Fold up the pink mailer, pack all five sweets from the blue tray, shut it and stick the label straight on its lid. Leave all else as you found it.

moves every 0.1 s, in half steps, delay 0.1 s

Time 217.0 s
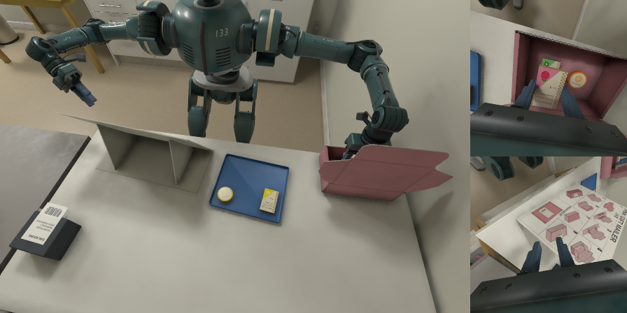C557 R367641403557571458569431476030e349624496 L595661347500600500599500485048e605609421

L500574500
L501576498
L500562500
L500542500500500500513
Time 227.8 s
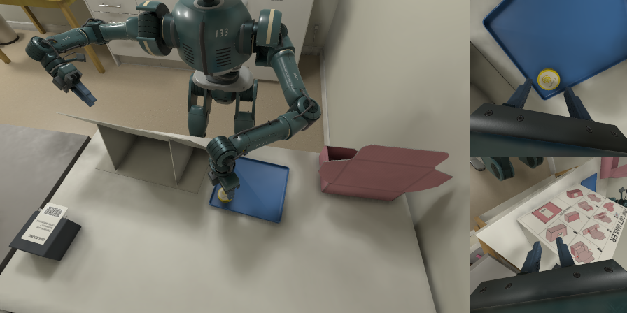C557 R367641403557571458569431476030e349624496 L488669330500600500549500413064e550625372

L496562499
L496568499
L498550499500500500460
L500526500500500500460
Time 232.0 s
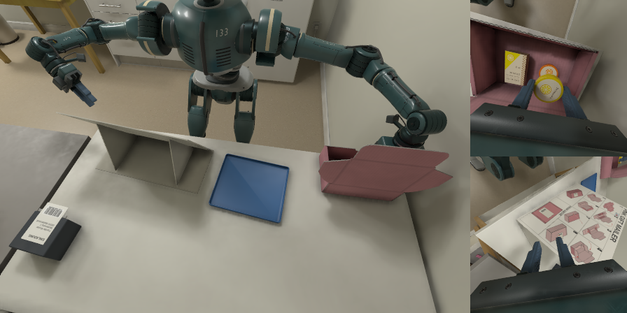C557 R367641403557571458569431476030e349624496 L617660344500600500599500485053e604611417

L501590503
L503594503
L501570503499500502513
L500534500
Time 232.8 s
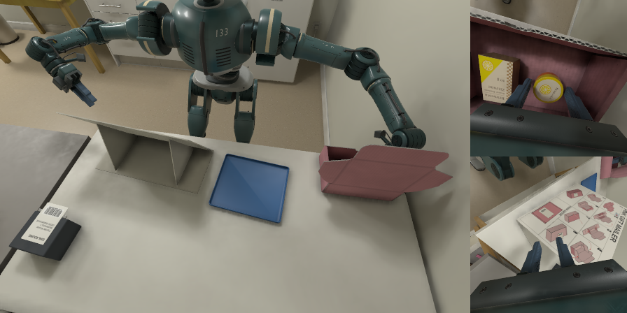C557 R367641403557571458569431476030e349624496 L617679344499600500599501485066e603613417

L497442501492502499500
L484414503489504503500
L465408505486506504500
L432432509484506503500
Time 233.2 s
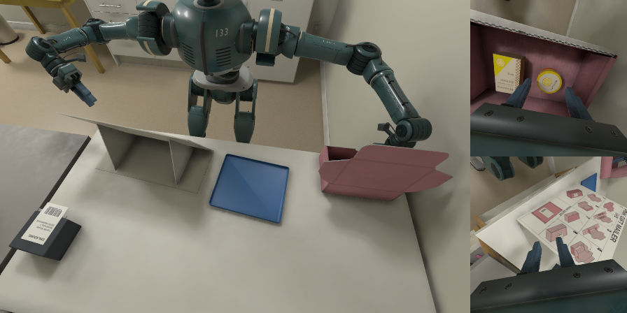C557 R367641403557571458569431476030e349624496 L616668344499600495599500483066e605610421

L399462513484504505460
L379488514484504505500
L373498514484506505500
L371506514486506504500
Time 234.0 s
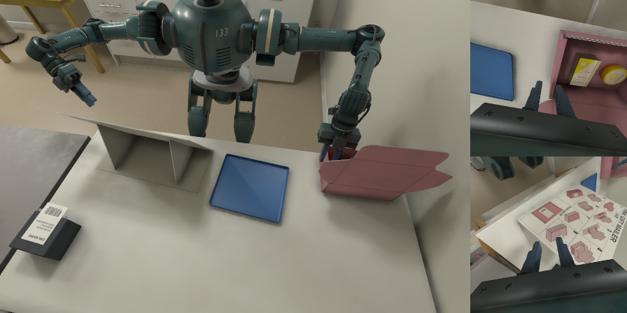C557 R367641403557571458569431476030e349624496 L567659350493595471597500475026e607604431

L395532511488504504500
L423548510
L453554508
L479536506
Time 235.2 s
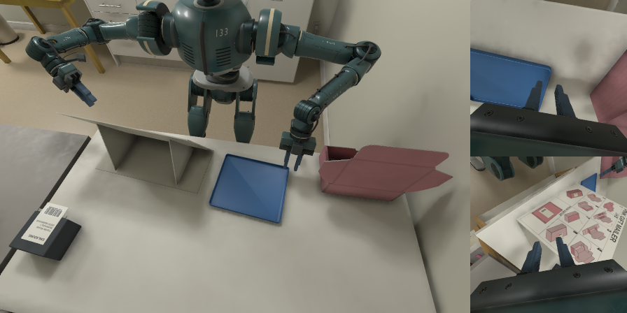C557 R367641403557571458569431476030e349624496 L546676350490593464596500473026e605612421

L497522495
hold
hold
L500500500500500500474
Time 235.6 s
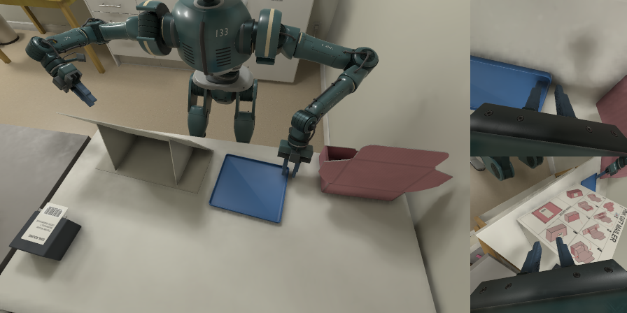C557 R367641403557571458569431476030e349624496 L545682349490593464596500473026e604615419

hold
hold
hold
hold
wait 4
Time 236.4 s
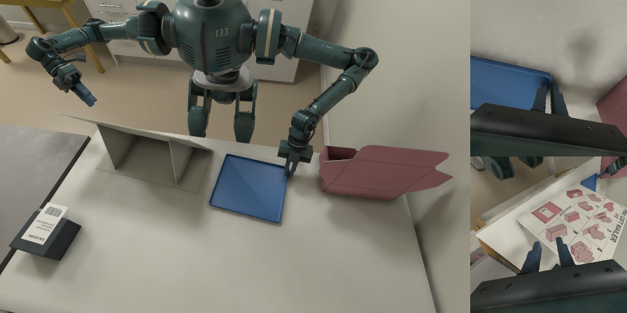C557 R367641403557571458569431476030e349624496 L545682349490593464596500473006e604615419

hold
L501500498
L495500484e496500486
L489500463e485512468
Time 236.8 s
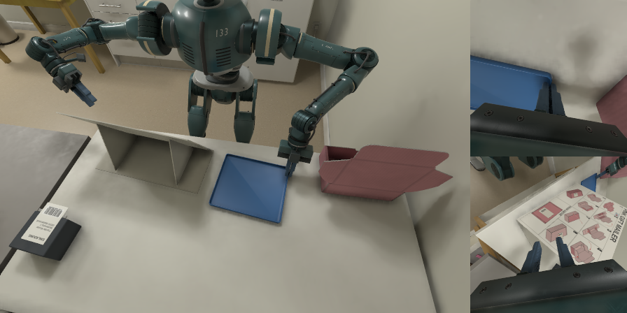C557 R367641403557571458569431476030e349624496 L545682349490593464596500473002e604615419

L479500430
L472500406
L466498394
L464498393499500502500
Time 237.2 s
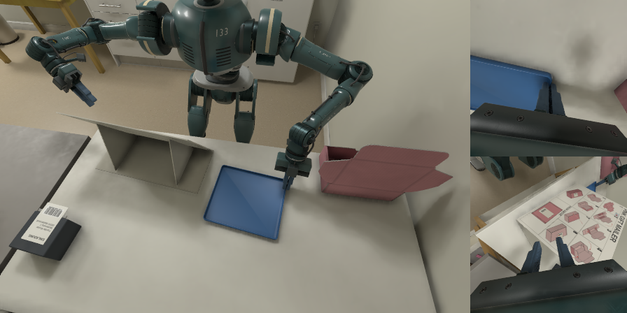C557 R367641403557571458569431476030e349624496 L541682333490593464596499473002e599620409

L462498392
L462498394
L453498402
L442498409e416508430
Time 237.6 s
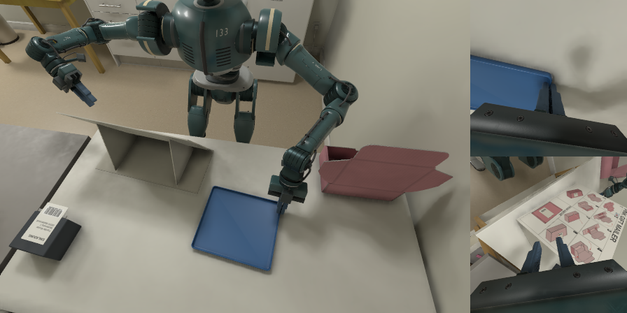C557 R367641403557571458569431476030e349624496 L532682308490593465596500472002e580628389

L425498428
L408498446
L396498470
L391498487
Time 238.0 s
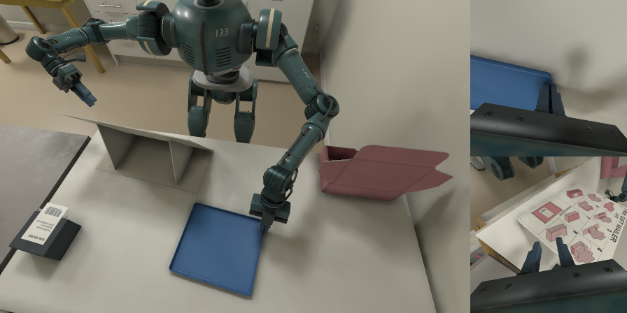C557 R367641402557571458569431476030e349624496 L517682297490593465596500473002e567629380

L387498496
L387498498
L387500498499500502500e417494478
L389500499
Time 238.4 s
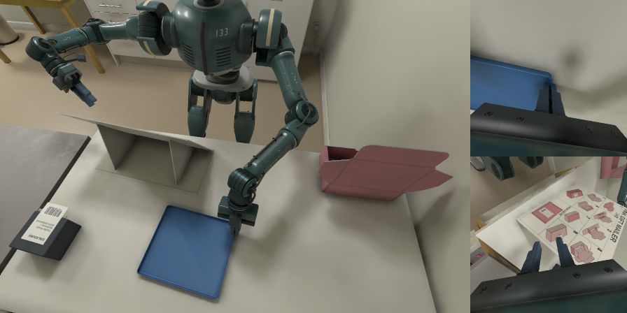C557 R367641402557571458569431476030e349624496 L493682296490593464596500473002e550630373

L386500500
L390500501
L415500501
L447500501
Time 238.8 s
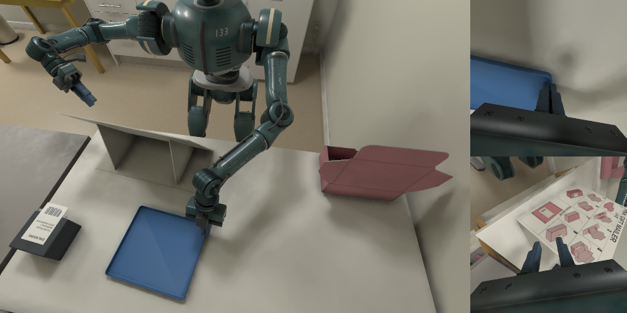C557 R367641403557571458569431476030e349624496 L470682296490593464596500473002e529628370

L477500501
hold
hold
L501500498500500500519
hold
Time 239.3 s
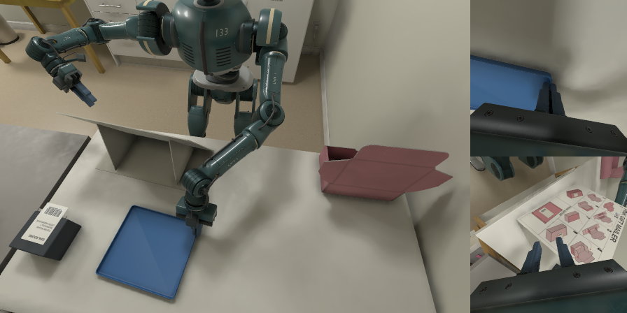C557 R367641403557571458569431476030e349624496 L466682296490593464596500473002e522627371

L500500500
hold
hold
hold
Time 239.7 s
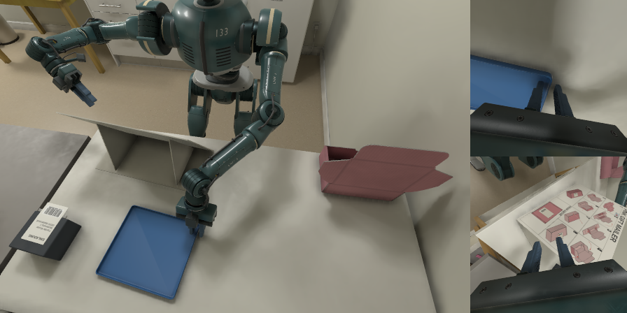C557 R367641403557571458569431476030e349624496 L466682296490593464596500473021e522627371

L502496501500500500510
L509472505
L521442511
L548420520e578474492
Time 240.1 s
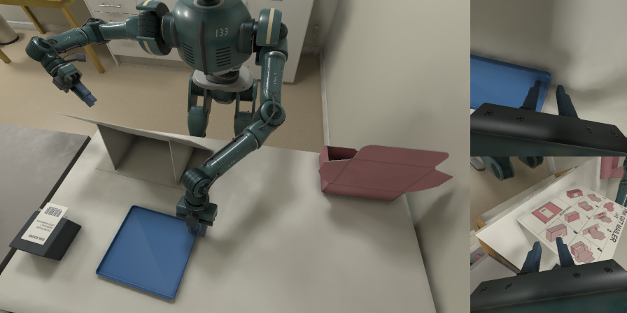C557 R367641402557571458568431476030e349624496 L466680297490593464596500473031e524627370

L573418533e602474496
L596438547500500500500
L605460558
L613482567
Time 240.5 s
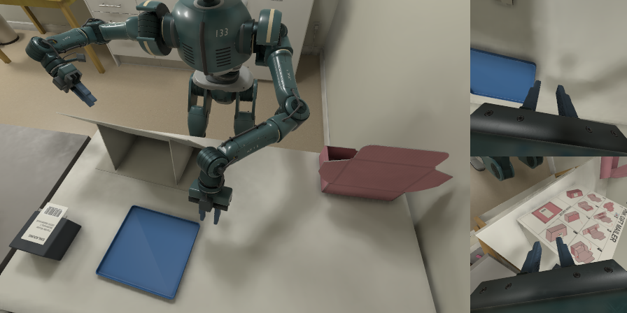C557 R367641403557571458568431476030e349624496 L480664303490593464596500473031e543623370

L616488570
L617492573
L615492572e616488568
L615494572e611480577
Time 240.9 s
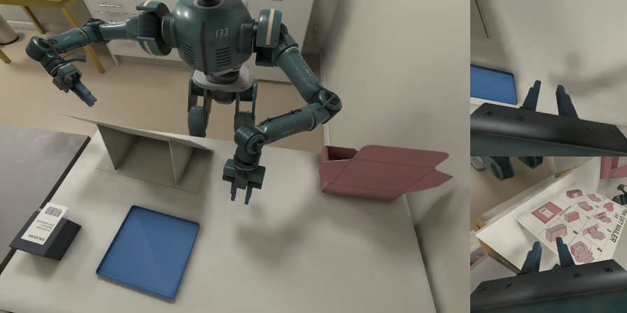C557 R367641403557571458568431476030e349624496 L503660317489592463596500473031e569624379

L613492573503498499500
L611492579504496499500
L607492582505492497500
L604492585507490498500
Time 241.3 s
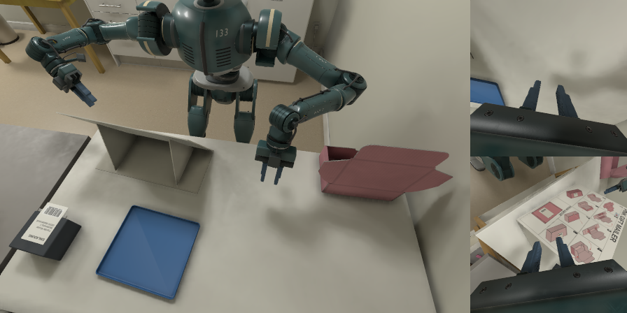C557 R367641403557571458568431476030e349624496 L526658333490593464597500474031e591619397

L604492585509488499500
L606492575509488499500
L611494560507490498500
L620500534504494499500
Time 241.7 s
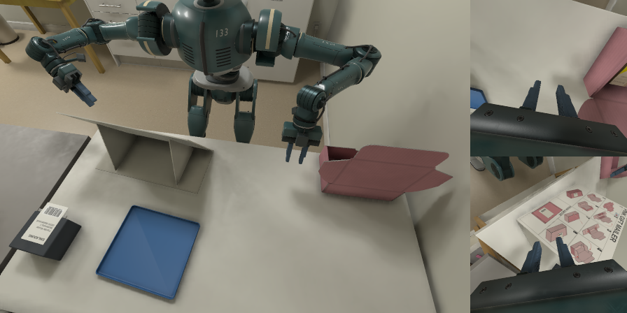C557 R367641403557571458568431476030e349624496 L548656350494594468598500482031e605609420

L623506510
L609506496
L580504493
L544504496
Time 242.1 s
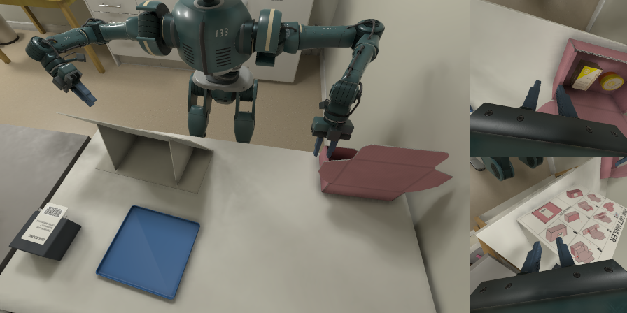C557 R367641403557571458569431476030e349624496 L572657354495595469599500485031e608600438

hold
L502500501
hold
L501502498
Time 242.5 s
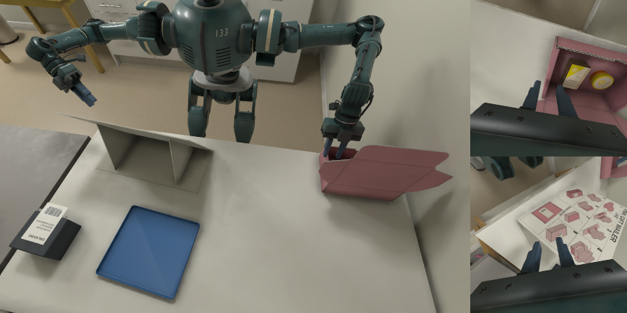C557 R367641403557571458569431476030e349624496 L578657353495595470599500485031e608599440

L501520492
L499540485
L497556478
L497562476
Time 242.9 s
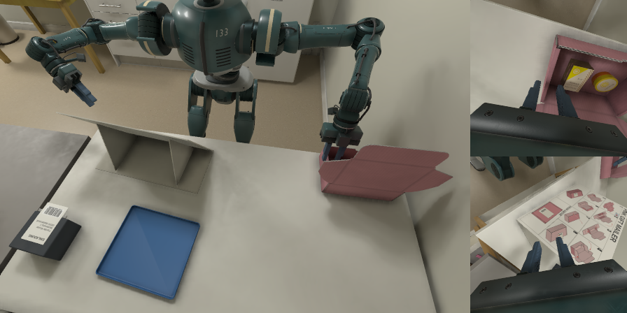C557 R367641403557571458569431476030e349624496 L578663351495595470599500485031e608600438

L498554480
L498542487500500500468
L498522493
hold
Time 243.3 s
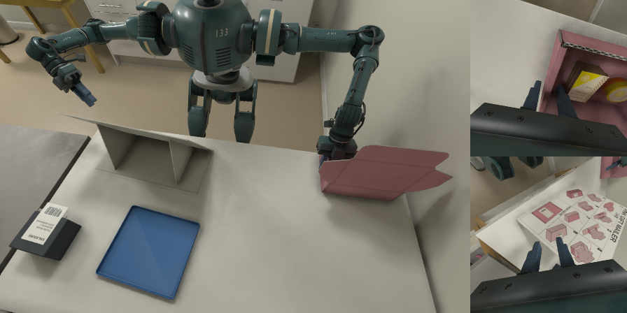C557 R367641403557571458569431476030e349624496 L577673347495595470599500485025e608603432

hold
hold
hold
R503498499502502501504 L497500501
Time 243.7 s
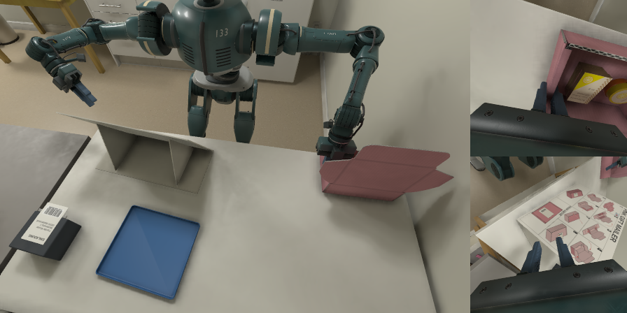C557 R367641403557571458569431476030e349624496 L577674347495595470599500485009e608604432

R515492494510514501500 L487498502
R529486489519528500500 L467498504500498500500
R544480483530542499500 L441500508
R552472477536552499500 L420500511
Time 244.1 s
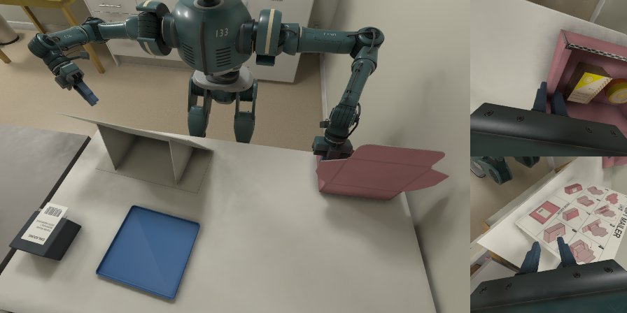C557 R371639401551575458564434461034e349623495 L573673348496595470599500486009e607604431

R557470475540556501500 L408500511
R559470473540556501500 L406500511
R559470475540556501500 L408500511500498500500
R559470475538558500500 L408500511e484528448
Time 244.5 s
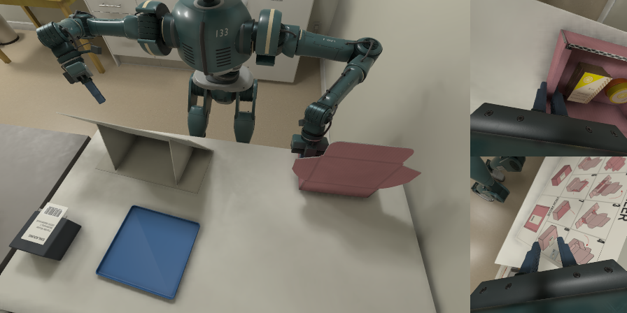C557 R383633396534587464542451423034e344612485 L554673350496595469599500486009e606609424

R557470475538558500500 L410500512
R559468475538558500500e503416396 L408500511
R559468475540558501500e515410398 L408500511
R556470477538556500500 L410500512499500502500
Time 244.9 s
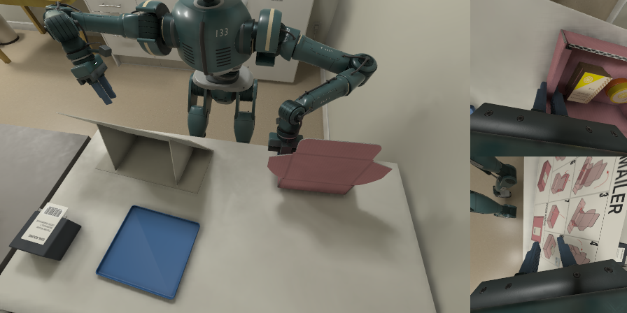C557 R396627390521595478506476403034e342597464 L535673353497595469599499487009e601616412

R549476480532548498500 L430500508
R537480485525538500500 L452500505500500500521
R522488491515522501500 L476500503
R508496496504508499500 L493500502
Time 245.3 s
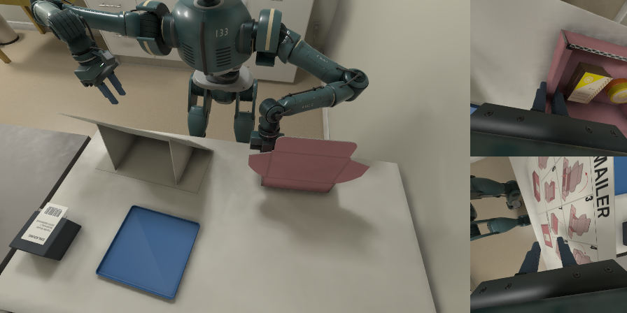C557 R405622386516599493474497403034e347582447 L522673354497595469599499487015e593622401

R500500500
hold
hold
L501496503501500503504
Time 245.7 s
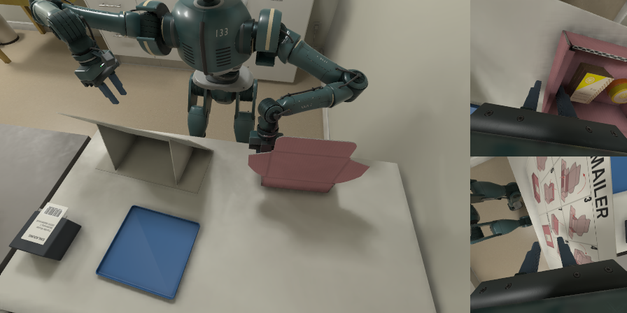C557 R405622386516598493473498404034e348581446 L522673354497595469599499487030e593622400

L503472509
L505444516500506500500
L515420520498520499500
L525410521500534500500
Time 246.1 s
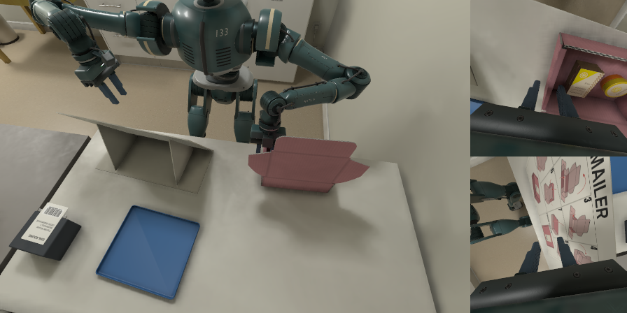C557 R405622386516598493473498404034e348581446 L522666357495595469599500484034e594620402

L532414517500544500500
L530430512500546500500
L520460504500530500500
hold
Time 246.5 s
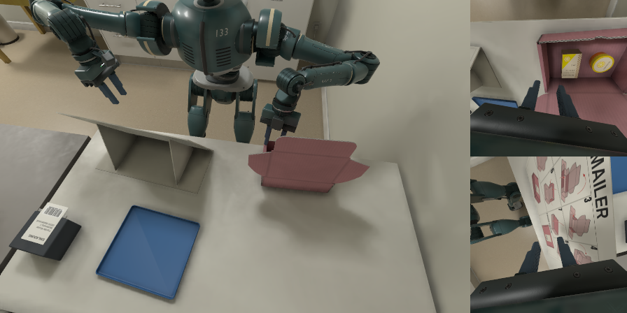C557 R405622386516598493473498404034e348581446 L529649360486595472590500456034e600612410

hold
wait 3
R502500501
hold
hold
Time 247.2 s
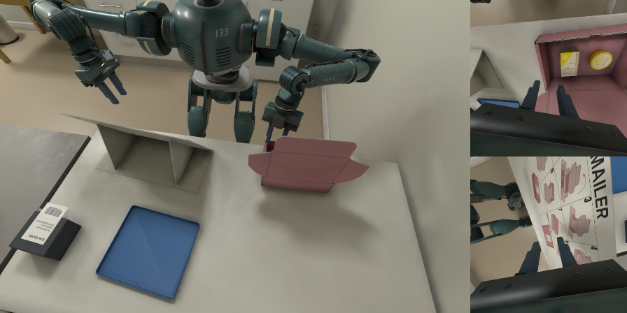C557 R405622386516598493473498404034e348581446 L529649360486595472589500454034e601611411

hold
B499502501
B497506503
B493512506
B490518509
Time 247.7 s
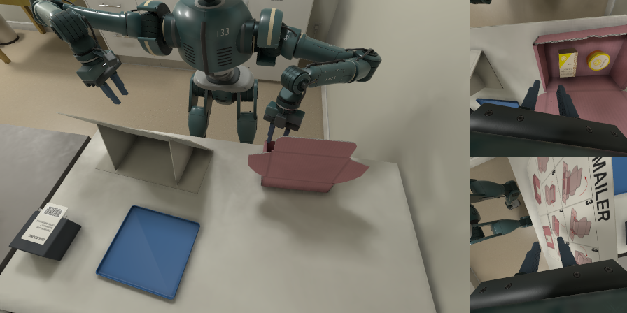C557 R408622386517598493474498403034e351581446 L532649361486595472589500455034e604611413

B486524512
B484529514
B482532516
B480534517
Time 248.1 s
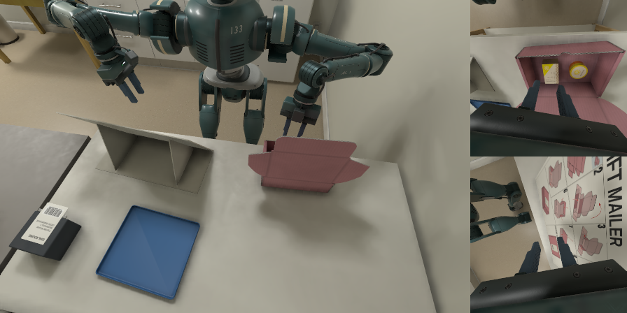C557 R422622388517598494477498403034e360581445 L546649367487595472591500458034e614611420

B479536518
B479536517
B480536517
B481533516
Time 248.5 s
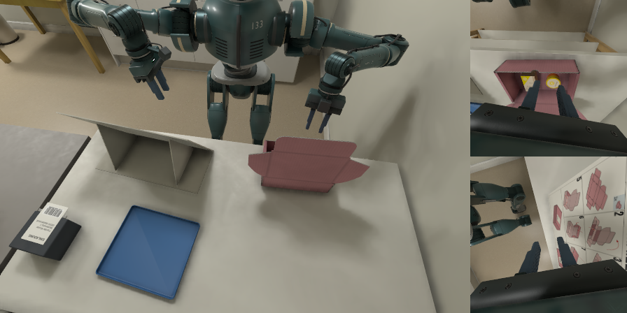C557 R442622391517598495482498402034e377581445 L568649376488595471593500463034e632611432

R500500500 B483529515
B486525513
B489521511
B492515507
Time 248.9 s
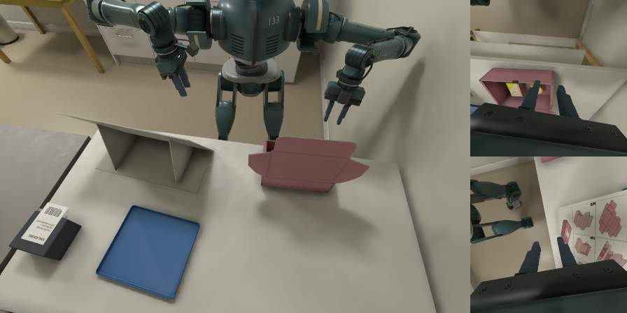C557 R458621395517598495486498401034e392581446 L584649385489595471594500467034e648611444

B495508504
hold
hold
hold
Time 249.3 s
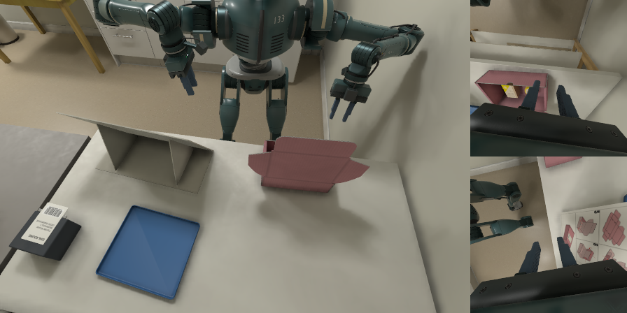C557 R462622395517598496487498401034e397581446 L588649387490595471595500468034e652611448

hold
hold
R522502478 L504488475501522498500
R548506453 L509472446503546495500
R574510425500502500500 L516460419502568492500
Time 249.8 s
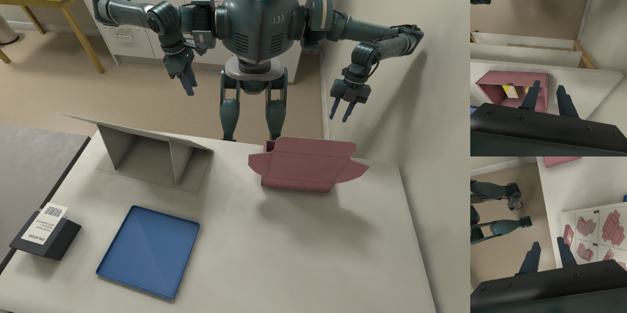C557 R464622394517598496487498401034e398580444 L588648385489595471593500463034e652612447

R587510412 L518454402503582490500
R593510408498502499500e589472413 L518450397503588490500
R594510406497502501500 L519448395503590490500
R594510406 L519448395501590489500
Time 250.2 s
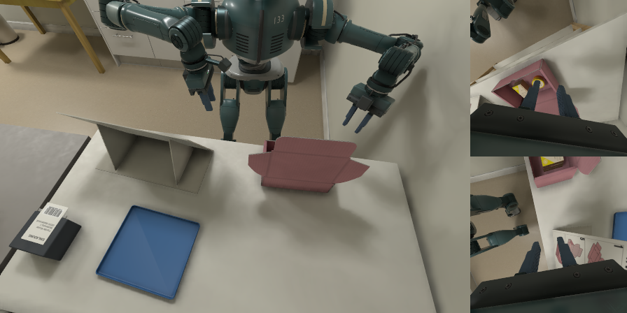C557 R481624377517598496486498401034e413575427 L592639366481597482560497420034e645613432

R591510409498502499500 L516452398501586489500e422458407
R584512408 L502462403500572491500
R576512406498502499500 L490472405499558493500e405438425
R563512411498502499500 L473488415498538495500
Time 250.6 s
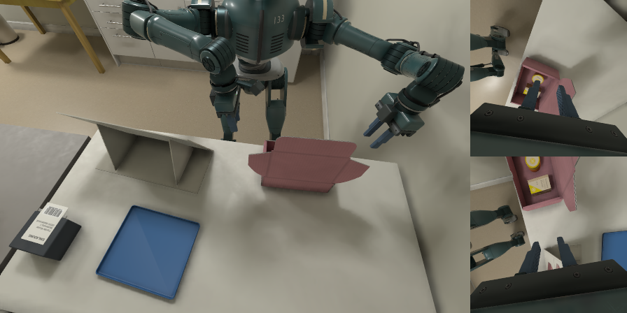C557 R499626358516599495485498401034e435574411 L595629345480598496504497400034e628606412

R546512422 L464500428497516496500
R526506448 L469506455499504497500
R509502478
L500500496
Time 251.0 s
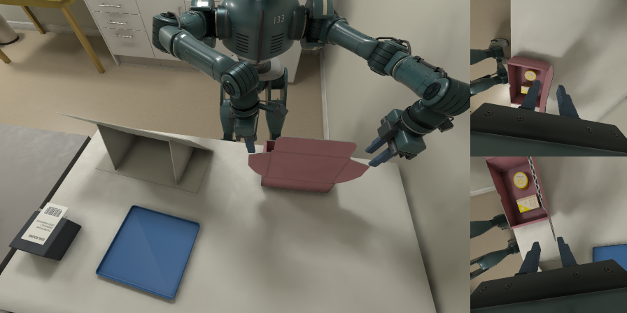C557 R510629343516599495484498401034e453579404 L589628331482598500486498401034e610598401

hold
hold
L500502500
hold
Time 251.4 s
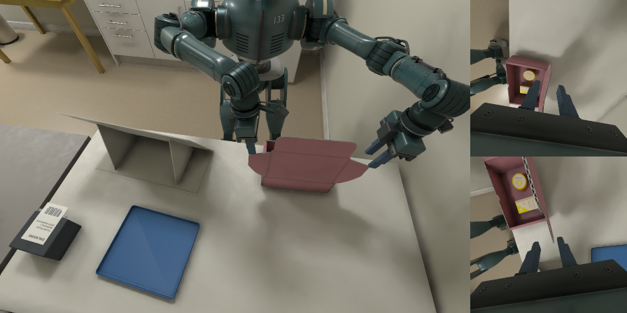C557 R510629342516598494484497401034e453580404 L589628330482598500486497401034e609597401

hold
R499500497
hold
R498500499
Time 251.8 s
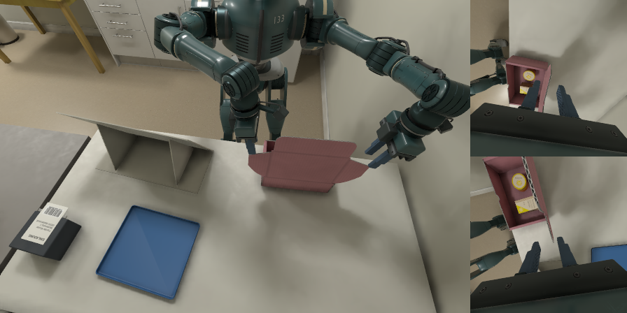C557 R509629342516598494484497401034e453579404 L589628330482598499486497401034e610598401

hold
hold
R504520496500500500494 L497520501500500500494
R506542492500502500480 L496542503500500500480
R509556491 L495556502
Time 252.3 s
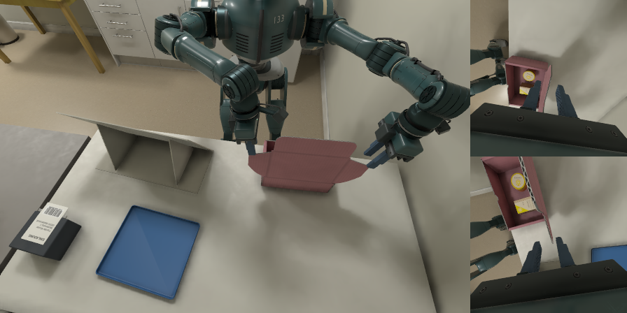C557 R510631341517598494484497401025e454580403 L588631331483598500486497401026e610599401

R510552494500500500479 L493552501500500500478
R507532499 L493532501
hold
hold
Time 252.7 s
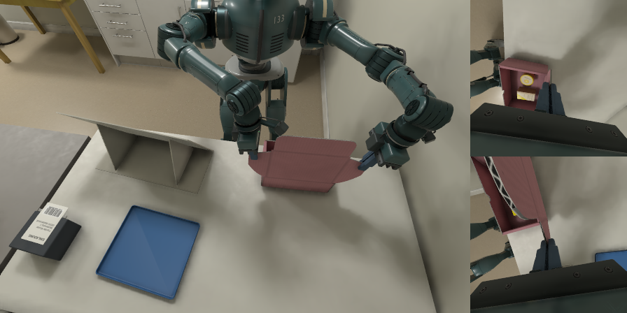C557 R511639341516598494484497401002e455585402 L587639331483598499487497401002e613604402

R500506500501508498500 L499506502502494501500
R504506509501536498500 L498506513504464502500
R508508520501570498500e486472511 L497506523504430502500
R516508526502594496500e495460513 L491506531504406502500e555518532
